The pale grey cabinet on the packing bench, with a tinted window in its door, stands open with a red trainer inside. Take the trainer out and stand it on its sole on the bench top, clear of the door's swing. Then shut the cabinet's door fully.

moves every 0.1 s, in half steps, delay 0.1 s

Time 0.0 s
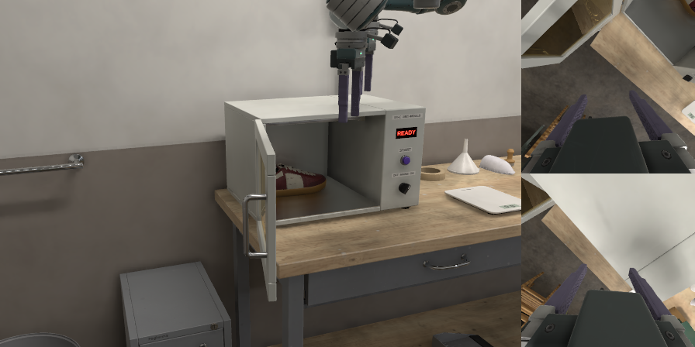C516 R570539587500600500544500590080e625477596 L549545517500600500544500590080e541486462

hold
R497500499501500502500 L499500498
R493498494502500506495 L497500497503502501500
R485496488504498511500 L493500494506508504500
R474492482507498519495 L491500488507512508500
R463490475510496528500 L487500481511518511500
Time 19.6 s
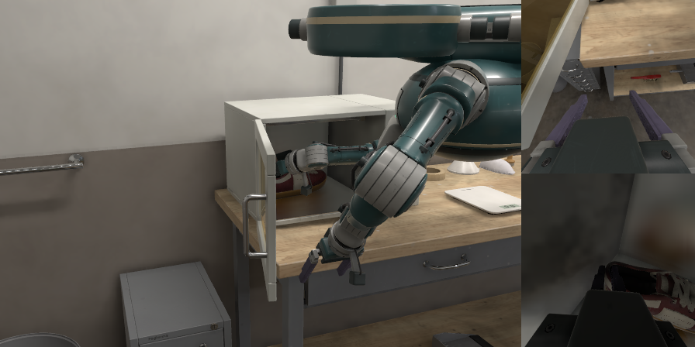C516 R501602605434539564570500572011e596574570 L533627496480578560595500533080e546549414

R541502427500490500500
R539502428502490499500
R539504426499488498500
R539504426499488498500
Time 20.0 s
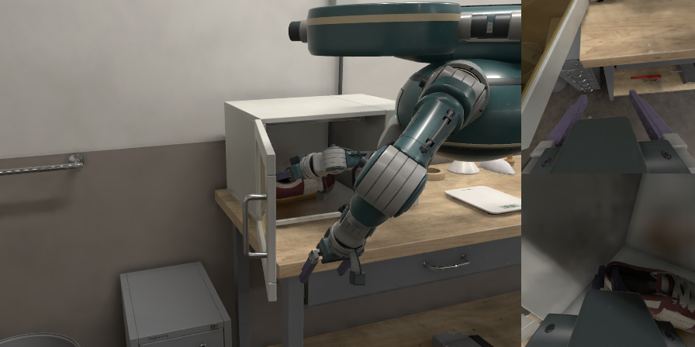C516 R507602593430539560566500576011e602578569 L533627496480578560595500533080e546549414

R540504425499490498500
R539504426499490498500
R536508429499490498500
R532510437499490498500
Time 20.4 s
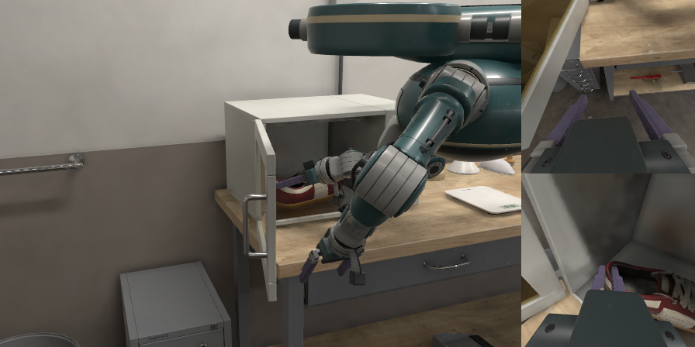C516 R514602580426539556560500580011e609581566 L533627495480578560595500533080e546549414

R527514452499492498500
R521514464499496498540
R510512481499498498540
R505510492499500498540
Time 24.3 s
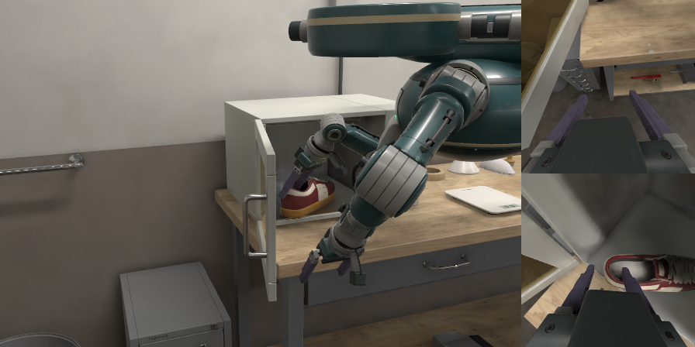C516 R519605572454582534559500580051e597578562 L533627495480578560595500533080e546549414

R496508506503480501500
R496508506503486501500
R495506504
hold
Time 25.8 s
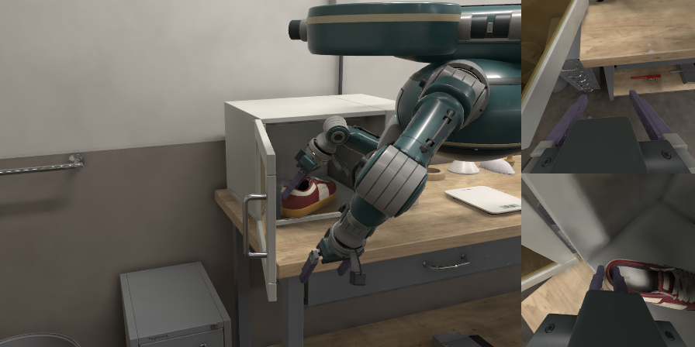C516 R517607573449581530551500586014e599578565 L533627495480578560595500533080e546549414

hold
hold
R501492497
R504484492500502500500
R510476481500510500500
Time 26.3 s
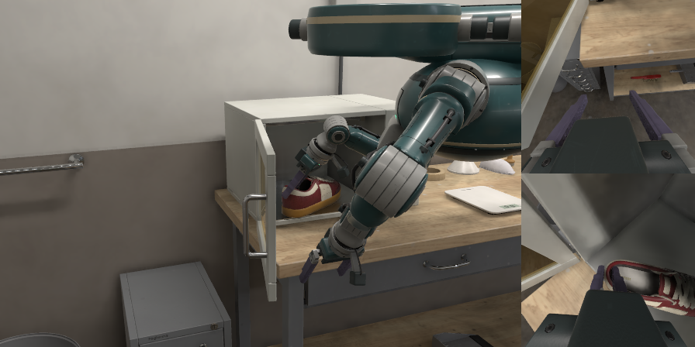C516 R518606572449581530551501586014e599578565 L533627495480578560595500533080e546549414

R517476470502520499500
R524480457502530499500e482500462
R530486448502534499500
R528490449502532499500
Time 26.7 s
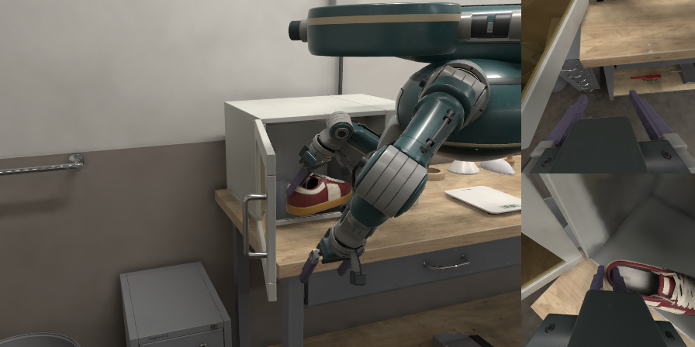C516 R522602565455581538565501576014e596578558 L533627495480578560595500533080e546549414

R524496455501528497500
R518498468501520497500
R513498478502512499500
R507498491502506499500
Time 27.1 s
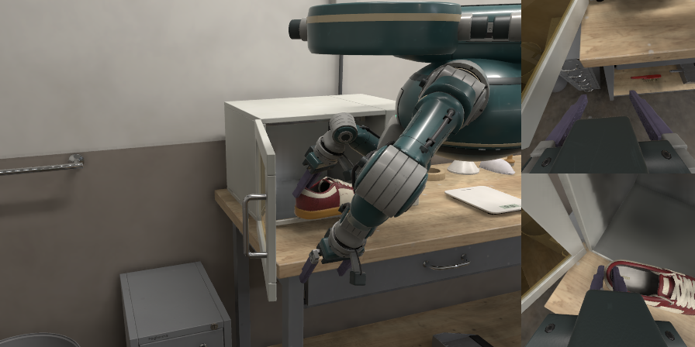C516 R526601558461581544575500566014e594578551 L533627495480578560595500533080e546549414

hold
R500498500501500497500
hold
hold
R501496502 L500498500
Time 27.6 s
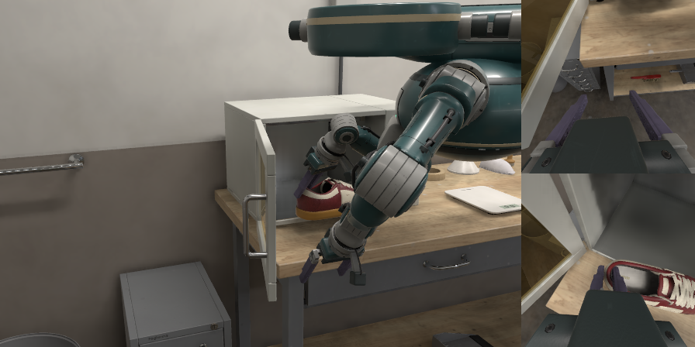C516 R526601558461581544576500565014e594578551 L533627495480578560595500533080e546549414

R501486502e496486501 L500488500e500488500
R501472502e498472501 L500474500e500474500
R500456500e498456501 L498458501e500458500
R500446500e496448500 L498446501e499448498
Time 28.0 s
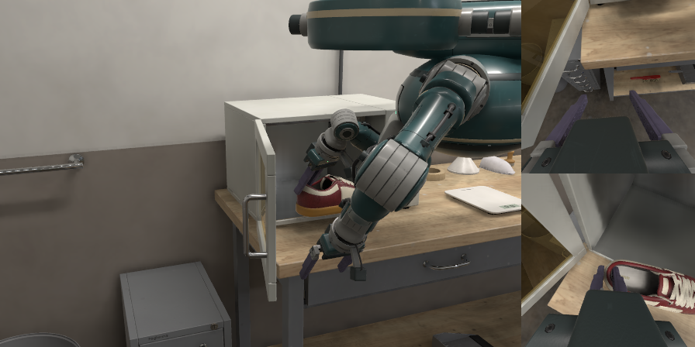C516 R526597558461581544576501565014e594574551 L533623495480578560595500533080e546545414

R500438500e493446498 L500438500e499442498
R500440500e493446498 L500442500e499444498
R500446500e497450499 L500450500e500450500
R500452500e498450501 L501454502e500454500
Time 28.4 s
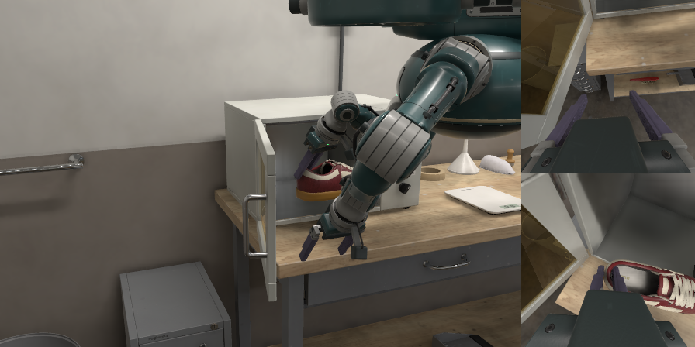C516 R526586558462581544576500565014e593565551 L533612495479578559595500533080e546535414

R500452500e498450501 L500452500e500452500
R500450500e497450499 L500450500e500450500
R500450500503500497500e497450499 L500450500e500452500
R500450500e497450499 L500452500e500452500
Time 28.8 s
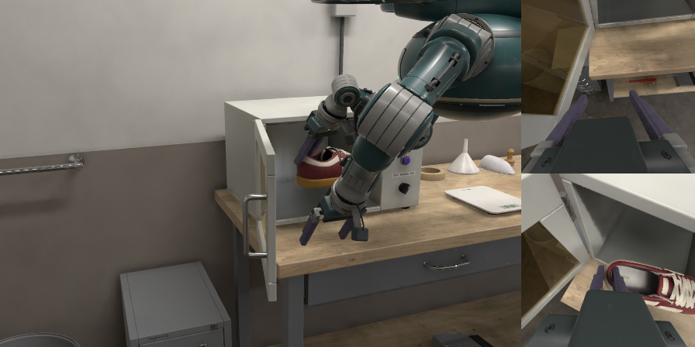C516 R526577558462581545576500565014e593555551 L533603495480578560595500533080e546526413

R501450502e500450500 L500452500e500452500
R501450502e502450499 L498452501e500452500
R500456500e503452501 L499456503e501454502
R500466500e504456500 L501466502e500460504
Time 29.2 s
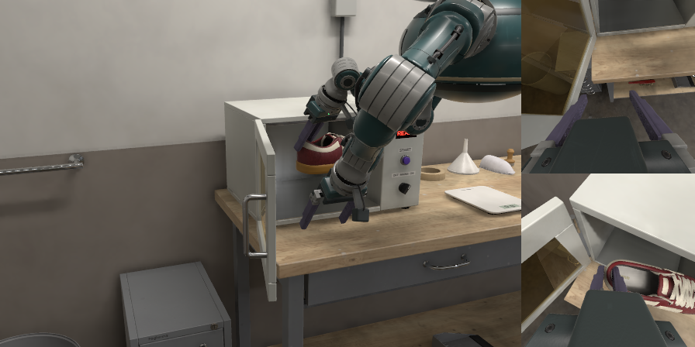C516 R526568558462581545576500565014e593546551 L533594495480578560595500533080e546517414

R502480499e504472500 L500480500e501476502
R503490501
hold
hold
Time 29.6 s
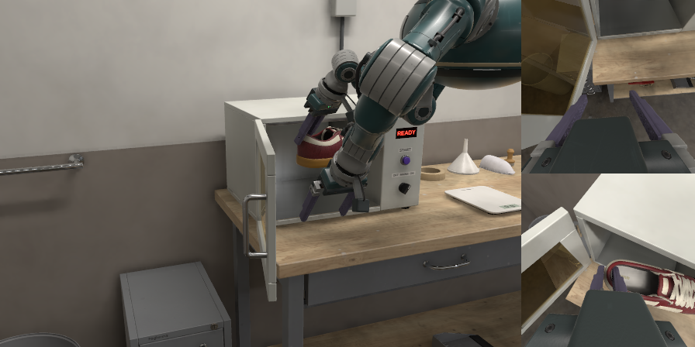C516 R526566558462581545576499565014e594543551 L533592495480578560595500533080e546514414

L500498500
hold
R500500500 L500498500
R500510496499502498500 L499494503
R505524492499506498500 L498488505500500500491
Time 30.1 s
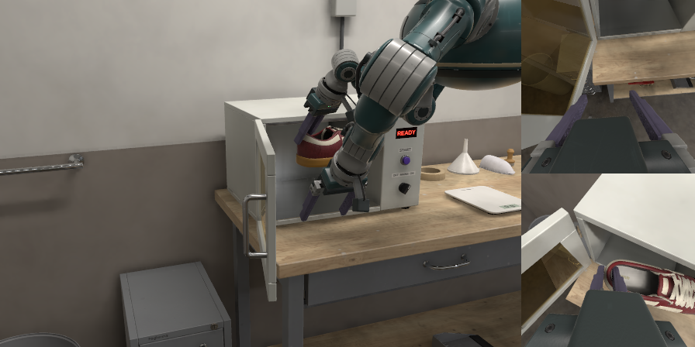C516 R526566558462581545576500565014e594543551 L533591495480578560595500533080e546513414

R515544482499512496500 L493476509
R527564475498514494500 L489464511500500500481
R551580470497514493500 L485450516
R573588473495510493500 L482440520500500500469
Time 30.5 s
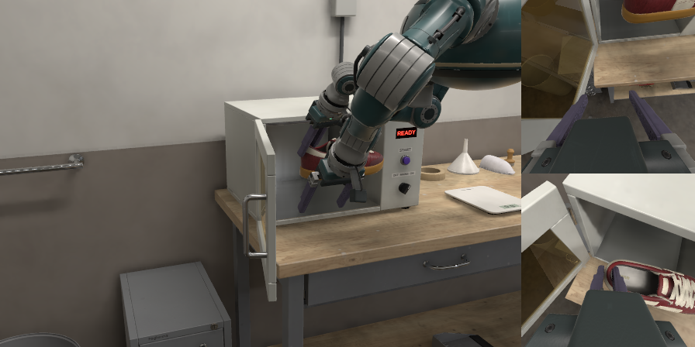C516 R530577554467583546581500558014e599545547 L531585497480578560595500533069e545511414

R593584480497506493500 L477428525
R602576488497502493500 L476422528500500500473
R609568496497498491500e600520522 L475418531
R613562501497494493500e606510533 L477418530500500500478
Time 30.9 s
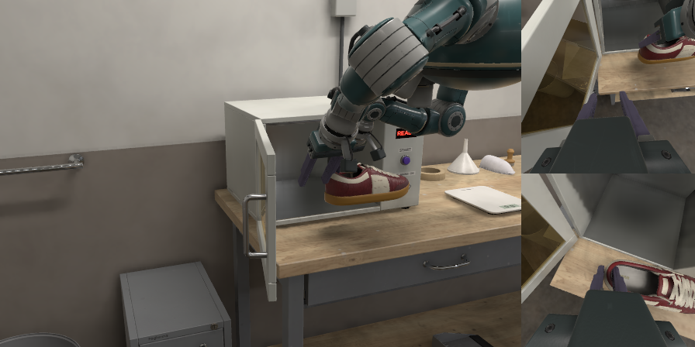C516 R548592550470585544582499557014e616550547 L527572502480578559595500533034e542506414

R615554506500490494500e610500542 L472418528
R618550507502486495500 L469418526500500500485
R617542512502482495500 L465422526
R620536513501478497500 L458424524500502500488
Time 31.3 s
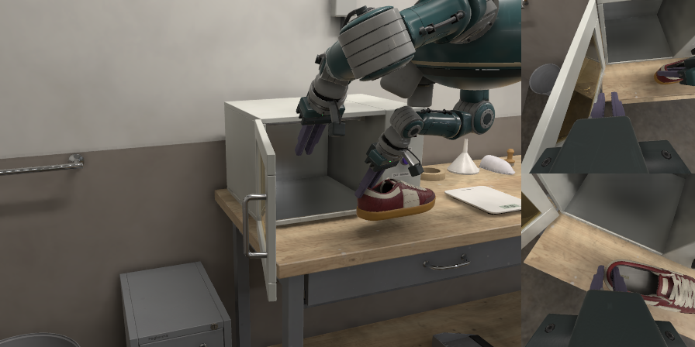C516 R567601551468585541578499563014e632550553 L522558507480578559595500533010e539503416

R624530518501472497500 L448432520
R620526519502468495500 L437442515
R617520523504464494500 L426456506501502502500
R607514524502460495500 L418470498
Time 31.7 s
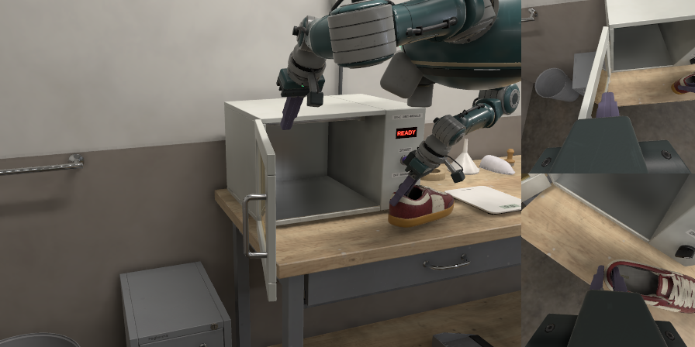C516 R592607555460586533562498578014e655537569 L511545510480578559595500531000e534499420

R599508525503458497500e537418582 L414486487500504500500
R586506526503458497500 L417494478502504499500
R570506523503462497500 L426504468500506500500
R558508517502470495500 L439512463501506502500
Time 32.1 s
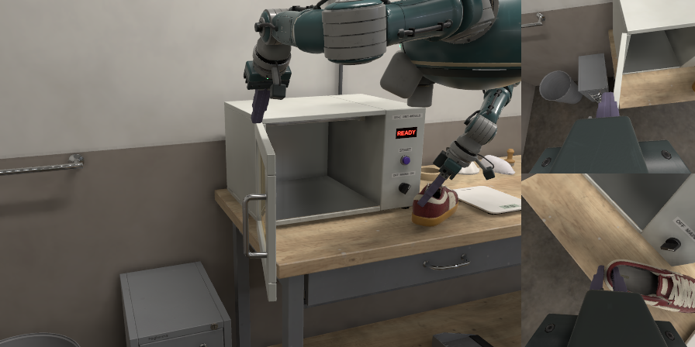C516 R608609558453586521539498592014e661523582 L495543507483578560596499528000e533499422

R539514513503478497500 L451516465
R524522508503488497500 L463514469501504502500
R510524505502494499500 L475508477
R503520503 L484506487498502501500
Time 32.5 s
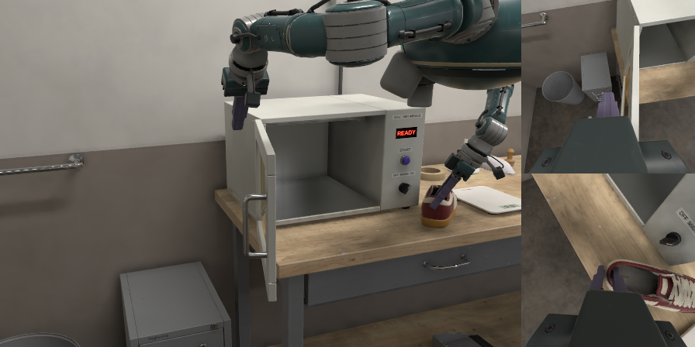C516 R614612560452586516529498596014e661520584 L488546501484577561597500525000e533500422

R501512502
hold
hold
R500498500502500499500
hold
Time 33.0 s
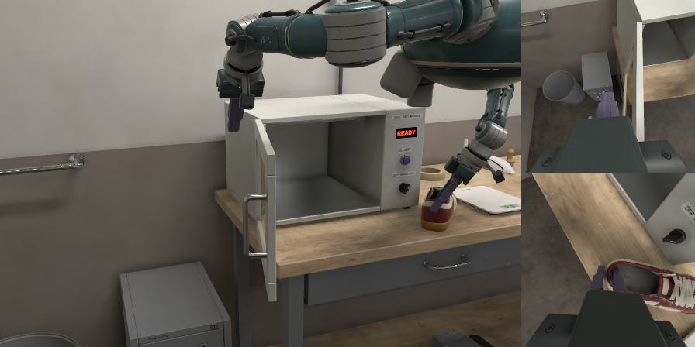C516 R614614560452586516529498596014e661521584 L487546500484578561597500525000e533500422

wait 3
R500500500500500500538 L503510501
L503522501
L506542504
L511554507499500498500
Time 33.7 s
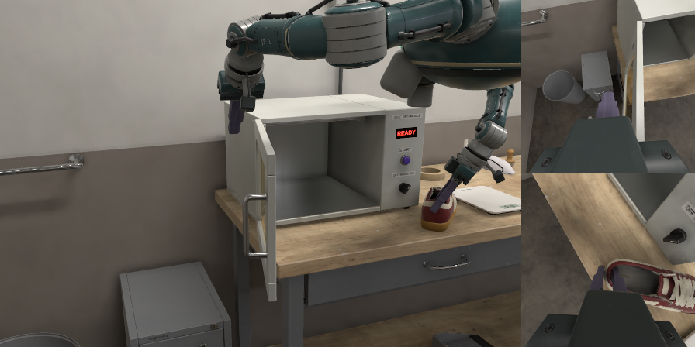C516 R614613560452586516529498596014e661521584 L487548500484578560597500525000e533500422

R501500502 L524558508
L537546508
L550526507498502501500
L563510509500504500500
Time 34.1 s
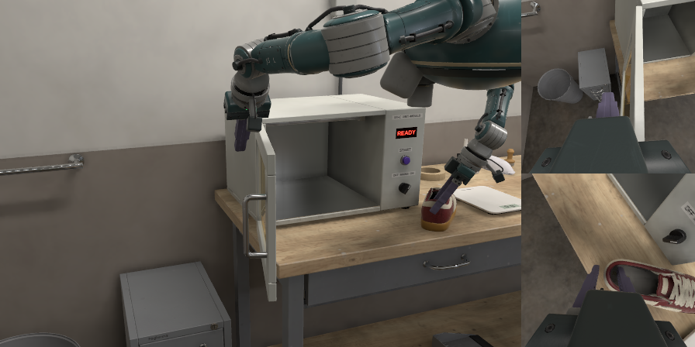C516 R614614560452586516529498596042e661521584 L492558502485578560597500525000e534503421

R502494499501500502500 L578500516503510501500
R504486499 L591500522503516501500
R508474499 L598500534504522500500
R508464499501500502503 L596498541504524500500
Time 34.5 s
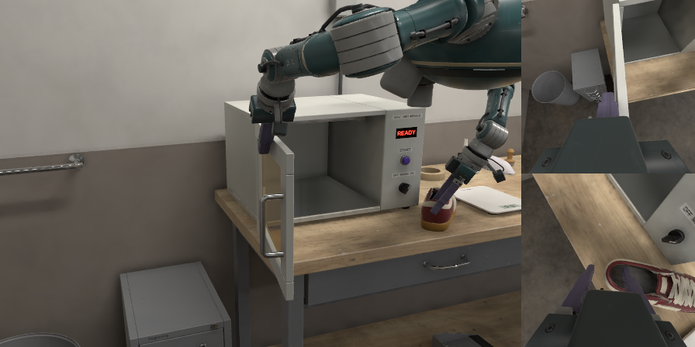C516 R614612560451586516529498596052e661520585 L507559505488578562598501518000e537503418

R509458497 L592498551504524500500
R506454493501500504513 L588498559504524499500
R503452490502500510500 L581498568506520498500
R498450488504500518524 L577500574506512498500
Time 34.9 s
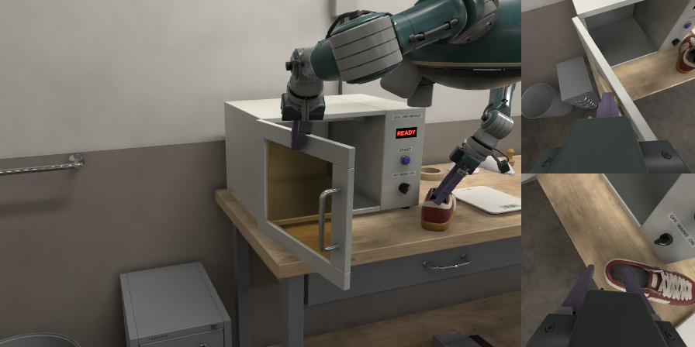C516 R616604559450585517529498596054e662515587 L524558514498576565600500503000e535507422

R494452485506500521500 L568500579506506500500e474538561
R493454486508500521512 L561498584506502500500
R494466489506500515500 L554496587509500501500
R497478493503500509500 L552498589515500499500
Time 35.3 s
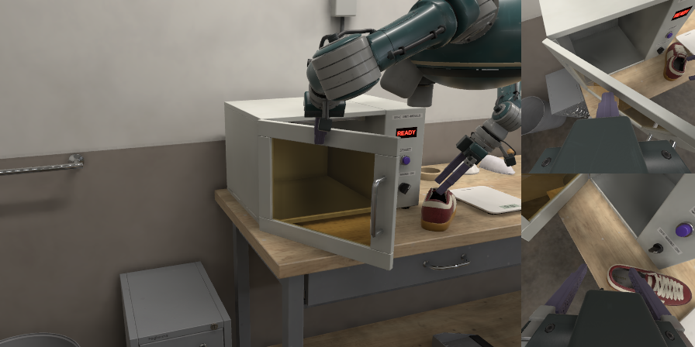C516 R615596557441578520529498596080e664514586 L535558527501574567600500499000e531512431

R499488496 L546498594522500501500
L539498594525500499500
L529498589528500500500
L520498582525500499500
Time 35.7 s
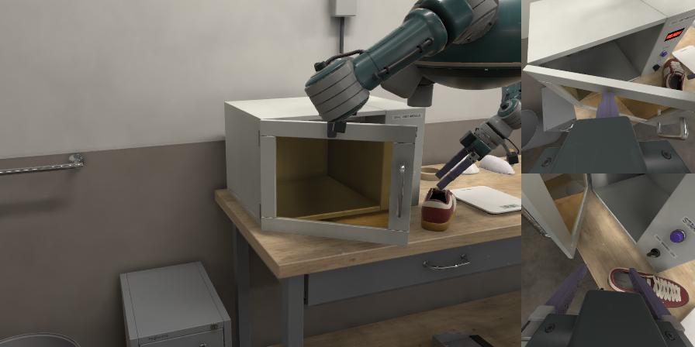C516 R615593556438576521529497596080e665513585 L545558546501564577600500499000e532525448

L510498573523500500500
L504498567523500500500
L501498559522500502500
L496500553522500501500
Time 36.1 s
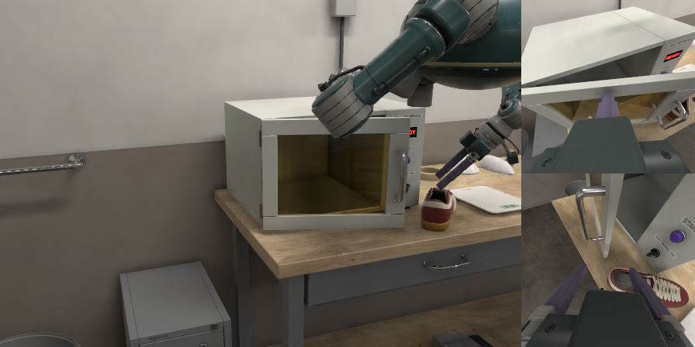C516 R615593556438576521529497596080e665513585 L547558559501553585600499499000e535530454

L495500544518500502500
L495500532513500501500
L496500525511500500500
L495500521508500499500
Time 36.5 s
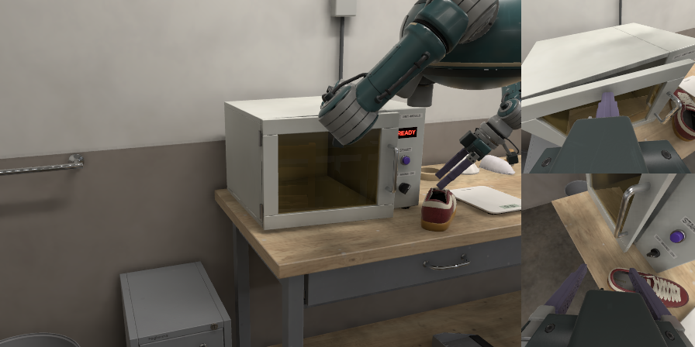C516 R615593556438576521529497596080e665513585 L547558568501542591600500499000e539534459

L494500519508500499500
L496498517506500500500
L497500510504498500500
hold
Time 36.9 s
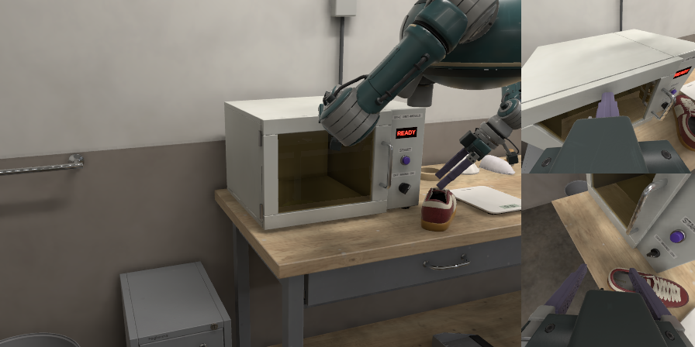C516 R615593556438576521529497596080e665513585 L546558571501538593600500499000e539534461

L502500493
L506500483500500500514
L514500463
L521498443500500500540
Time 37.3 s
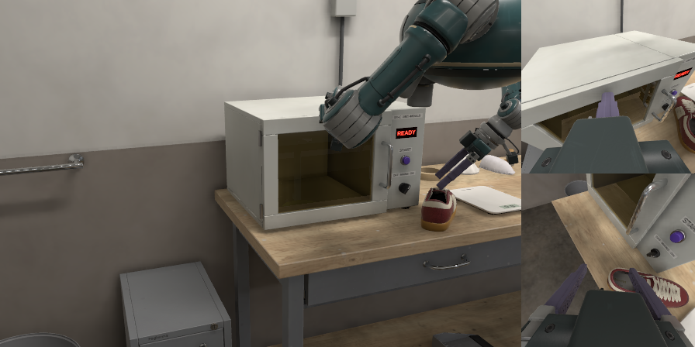C516 R615593556438576521529497596080e665513585 L546558570500537593600500499000e541535458

L529492423500500500540
L533490411500500500540
L531490416500500500540
L527492428500502500540
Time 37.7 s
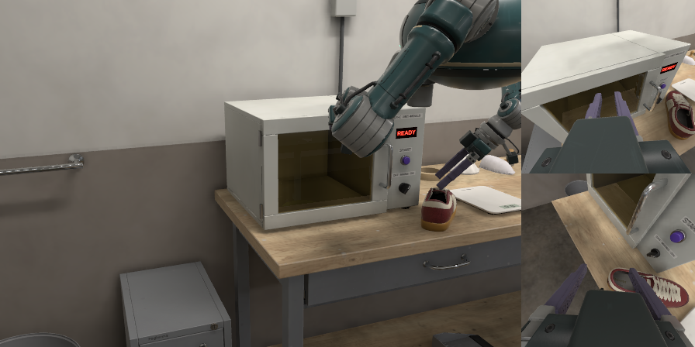C516 R615593556438576521529498596080e665513585 L551556557500537593600500500028e543536447

R500500500501500502500 L520494450500502500540
L513496467500500500534
L507498485
hold
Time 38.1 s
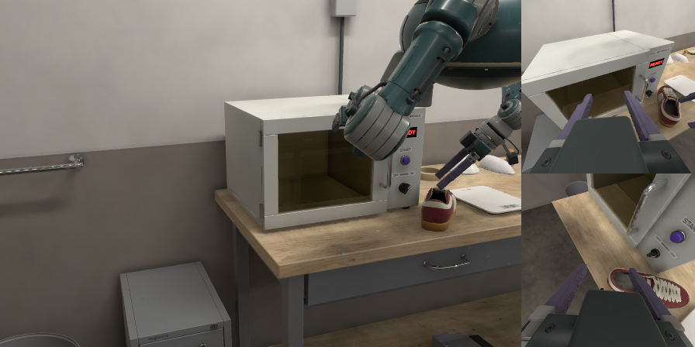C516 R615593556437575521529498596080e665513585 L555555547501538593600500499064e546535436

L500500500
hold
hold
hold
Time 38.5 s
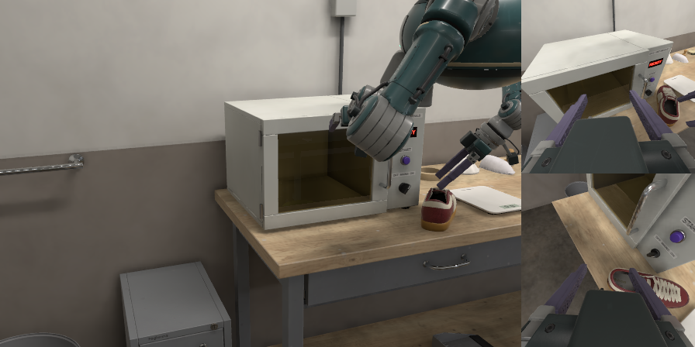C516 R615593556437575521529498596080e665513585 L555555546500538593600500500080e546535435

hold
hold
hold
hold
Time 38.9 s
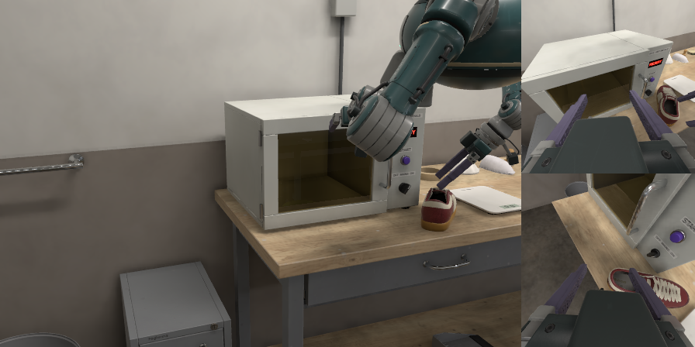C516 R615593556437575521529498596080e665513585 L555555546500538593600500500080e546535435

hold
hold
hold
hold
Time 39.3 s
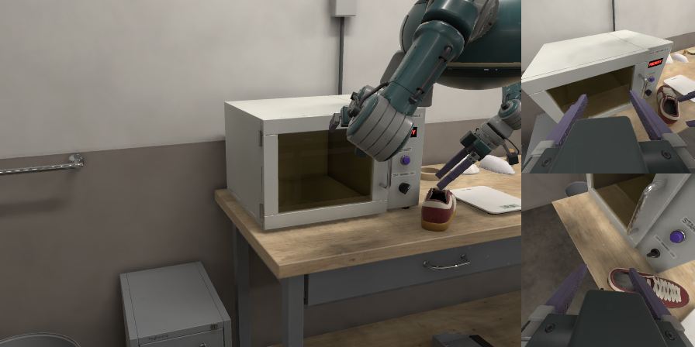C516 R615593556437575521529498596080e665513585 L555555546500538593600500500080e546535435

done
